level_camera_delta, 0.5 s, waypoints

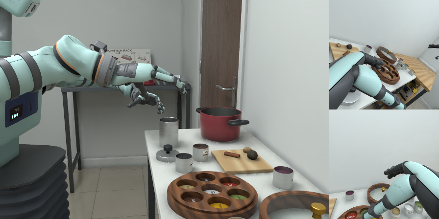R -3 125 670, 59 65 48, 79 -32 -53, 81, tips 13 -10 103, 18 89 104, 3 90 105. L -65 236 1002, -24 19 -95, -97 -7 24, 81, tips 13 10 103, 18 -89 104, 3 -89 105. Base. Camera 411, 0 24 97, 100 0 0

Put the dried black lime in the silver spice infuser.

R505500507499500500500t500500500 L506502508499500501500 B576599594
